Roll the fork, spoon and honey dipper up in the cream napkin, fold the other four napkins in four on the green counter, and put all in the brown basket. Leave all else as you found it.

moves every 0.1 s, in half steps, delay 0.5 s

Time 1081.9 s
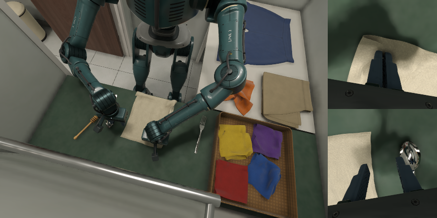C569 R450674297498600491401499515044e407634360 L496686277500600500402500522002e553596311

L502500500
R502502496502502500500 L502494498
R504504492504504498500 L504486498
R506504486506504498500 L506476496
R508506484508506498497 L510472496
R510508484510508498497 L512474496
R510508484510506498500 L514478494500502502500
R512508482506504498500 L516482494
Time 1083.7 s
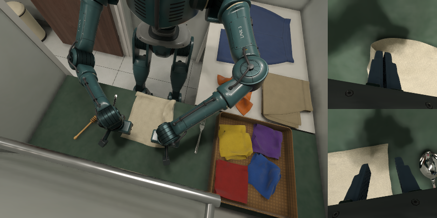C569 R457679287500600500403500522041e420631350 L507676273500600500403500523002e564589310

R502514496 L518516492
R500510498 L512514494
R502506500 L506510496
R502504500 L502506498
R500502500
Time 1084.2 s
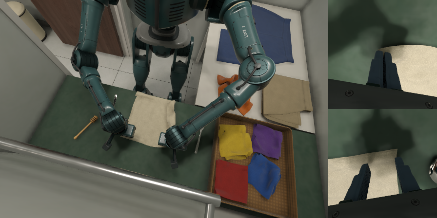C569 R460683285500600500402500522041e423632349 L513677270500600501403500523002e568590311

hold
hold
R500502502 L492500502
R500506504 L484500504498500500500
R502506506 L482500506
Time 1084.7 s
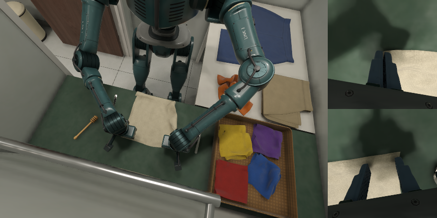C569 R460685284500600500402500522041e423632349 L516680269500600501403500523002e568592311

R502506506 L484500504
L490500502
hold
R500500500
hold
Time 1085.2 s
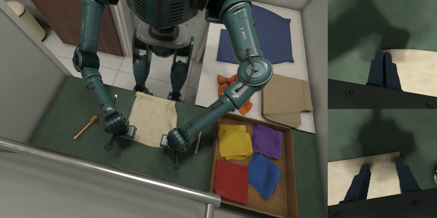C569 R460686285500600500403500522041e423632350 L513680269500600500403500523002e567592311

hold
R500502500
R500504500
R500504500
R500504500
R500504500
R500506500
hold
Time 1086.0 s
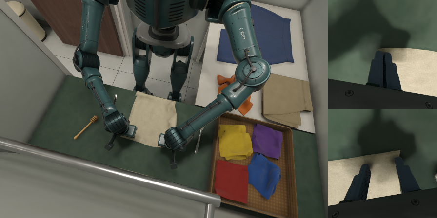C569 R460687285500600500403500522041e423633350 L512680270500600500403500523002e566592311

R500504500
R500504500500502502500
R500506500
R500500500500500500500
hold
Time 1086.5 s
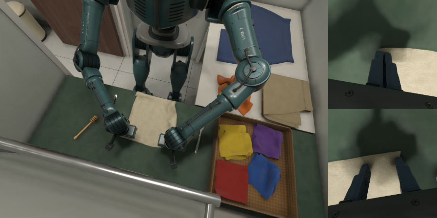C569 R460688285500600500403500522041e423633350 L512680270500600500403500523002e566592311

hold
hold
hold
hold
hold
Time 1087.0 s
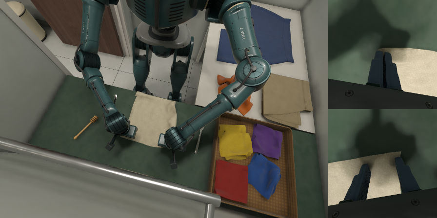C569 R460688285500600500403500523041e423633350 L512680270500600500403500523002e566592311

R500504500
hold
R500506500
hold
hold
R500506500500500500494
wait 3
R500506500500500500496
hold
hold
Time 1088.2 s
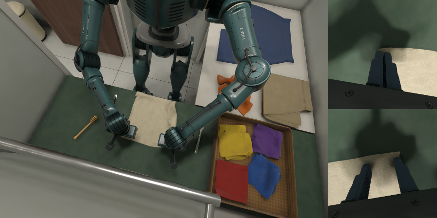C569 R460688285499600500403499523035e424633350 L512680270500600500403500523002e566592311

hold
R500506502502500500494
hold
hold
hold
R500506500500500500495
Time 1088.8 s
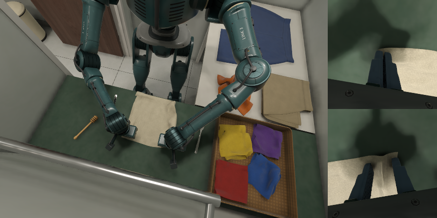C569 R460688285499600500403499523031e424633350 L512680270500600500403500523002e566592311

hold
hold
hold
R498506502500500500495
hold
hold
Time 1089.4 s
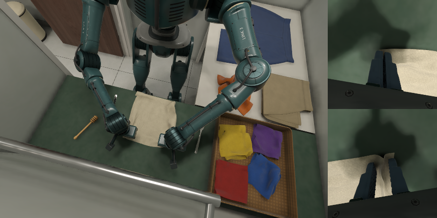C569 R460688285499600500403499523021e424633350 L512680270500600500403500523002e566592311

hold
R500508502500500500495
hold
hold
hold
R500506502502500500494
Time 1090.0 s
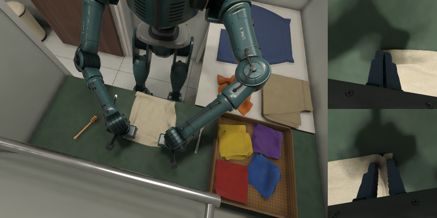C569 R460688285500600500403500523016e424633350 L512680270500600500403500523002e566592311

R500506502502500500494
hold
hold
hold
hold
R500508500
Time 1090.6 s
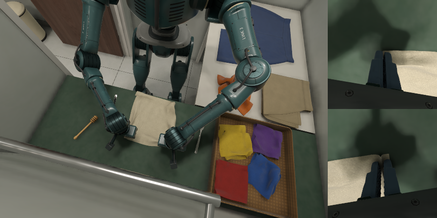C569 R460688285499600500403499523002e424633350 L512680270500600500403500523002e566592311

hold
hold
R500506500
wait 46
R500500502
R498490502 L500498500500502500500
R498472500500500498500 L500494498500504500500
R500456500498500498500 L500488498500504500500
R498448498492500500500 L498482498494504502500
R496442498486500502500 L496472496486502504500
R494434496482500504500 L496452494482502504500
R492428496478500506500 L494434494478500506500
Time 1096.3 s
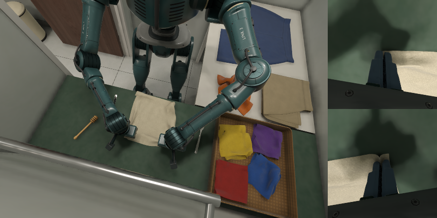C569 R460687286499600500403499523002e423633350 L512680270500600500403500524002e566592310

R492422494476500506500 L492418492476500506500e534442508
R492418494476500506500 L494410494478500506500e530440510
R492418492476500506500 L494408492478500506500e528444512
R492420492476500506500 L494412492476500506500e528450514
R496418488474500506500 L494414488474500508500e528454516
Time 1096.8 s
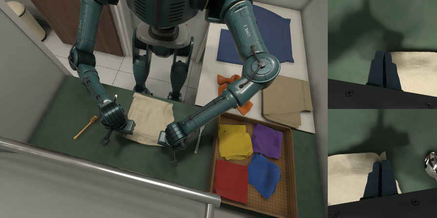C569 R459671285498599489403501522002e417631351 L511671269497599489403500526002e572584311

R496420486472502506500 L494418484472500508500e524460516
R494418480472500506500 L494418480472500508500e520464516
R492418478472500508500 L492420478472500508500e516468514
R492420476470500508500 L492420474470500508500e516472514
R492424474470500506500 L492422472470500508500e512476512
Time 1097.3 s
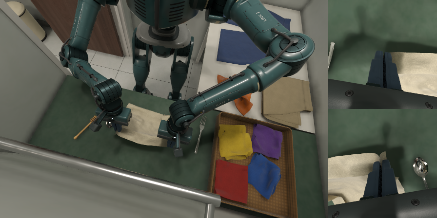C569 R457648283493594466402500522002e412625349 L509647267491594466403500526002e580569314

R492426474472500506500 L492428472472500506500e510480510
R492430474474500506500 L492432474474500506500e506484508
R490440474478500506500 L492440474478500506500e502482508
R490446476484500504500 L490444474484500504500e498484506
R490454478488500502500 L488454478488500504500e494490502
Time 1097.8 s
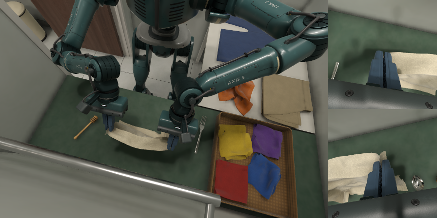C569 R455626277487580442403500522002e409618346 L508624261484580442403500526002e585561318

R490462480488500502500 L488462480488500504500e494492500
R492472484490500502500 L492474484490500502500
R494482490494500502500 L494484490
L498492494498500500500
hold
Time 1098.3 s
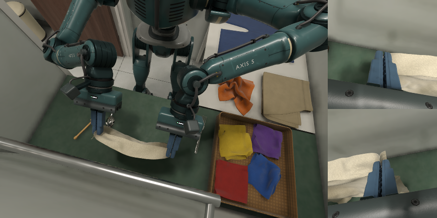C569 R453609270483566427403500522002e408612343 L505607254481566428403500526002e585557320

R500500500
hold
hold
hold
hold
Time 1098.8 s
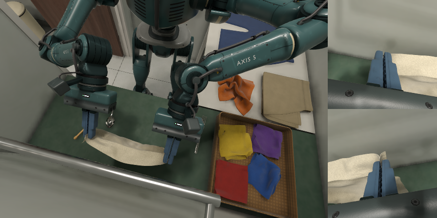C569 R451604267482562423403500522002e408610343 L504602251480562424403500525002e584556320

hold
hold
hold
hold
hold
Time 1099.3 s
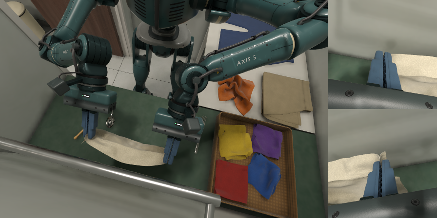C569 R451604267482562423403500522002e408610343 L504602251480562424403500526002e584556320

hold
hold
hold
hold
hold
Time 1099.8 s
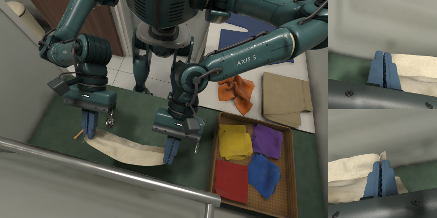C569 R451604267482562423403500522002e408610343 L504602251480562424403500526002e584556320

hold
hold
hold
hold
hold
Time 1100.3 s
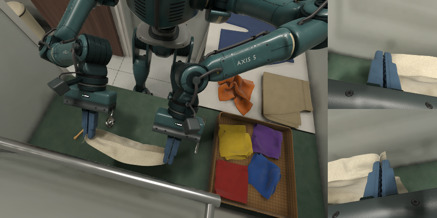C569 R451604267482562423403500522002e408610343 L504602251480562424403500526002e584556320

hold
hold
hold
hold
hold
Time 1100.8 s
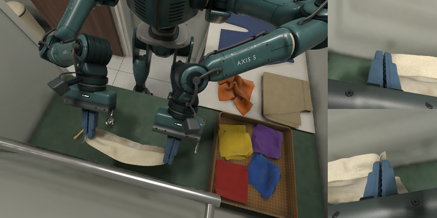C569 R451604267482562423403500522002e408610343 L504602251480562424403500526002e584556320

hold
hold
hold
hold
hold
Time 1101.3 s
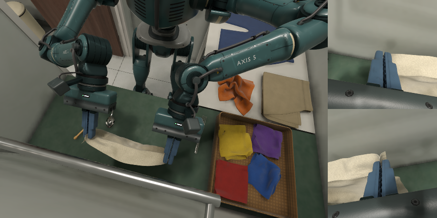C569 R451604267482562423403500522002e408610343 L504602251480562424403500526002e584556320

hold
hold
hold
hold
hold
